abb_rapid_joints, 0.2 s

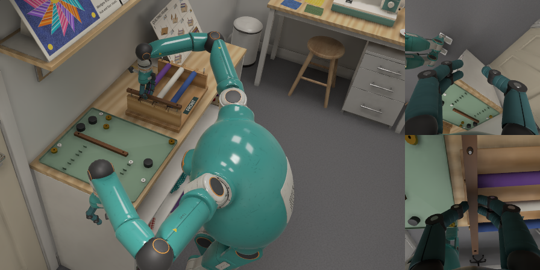R joints 107 91 -83 103 -77 88 -47, 470 -372 147, -3 -4 -100, -13 -99 5, 12, tips 0 -14 145, 12 15 146, -12 15 146. L joints 149 107 -113 128 -68 92 76, 348 340 217, 0 0 -100, 87 50 0, 33, tips 0 26 145, 12 -25 146, -12 -25 146. Torso joints 431. Base. Camera -52 1061 1403, 12 -70 -70, -96 -25 8
T_ROB_R: MoveAbsJ [106.6,90.6,-83.0,103.1,-77.4,88.1,-47.2], vmax, fine, tool0;
T_ROB_R: g_MoveTo 11.9;
T_ROB_R: Set_thumb [0.0,-14.2,144.8];
T_ROB_R: Set_index [11.5,14.9,146.0];
T_ROB_R: Set_middle [-11.5,14.8,146.1];
T_ROB_L: MoveAbsJ [149.0,107.4,-112.9,127.5,-67.7,92.1,75.8], vmax, fine, tool0;
T_ROB_L: g_MoveTo 33.4;
T_ROB_L: Set_thumb [0.0,25.9,145.2];
T_ROB_L: Set_index [11.5,-24.6,146.3];
T_ROB_L: Set_middle [-11.5,-24.6,146.3];
Set_torso [431.3];
Set_base [0.0,0.0,0.0];

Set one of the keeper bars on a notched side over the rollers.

T_ROB_R: MoveAbsJ [105.3,90.3,-83.3,103.5,-78.1,86.6,-46.9], vmax, fine, tool0;
T_ROB_R: g_MoveTo 0.3;
T_ROB_R: Set_thumb [0.0,9.7,132.3];
T_ROB_R: Set_index [11.5,-2.5,138.6];
T_ROB_R: Set_middle [-11.5,-4.5,138.1];
T_ROB_L: g_MoveTo 34.1;
T_ROB_L: Set_thumb [0.0,26.2,145.3];
T_ROB_L: Set_index [11.5,-25.2,146.1];
T_ROB_L: Set_middle [-11.5,-25.2,146.1];
Set_base [-0.1,-0.1,0.0];
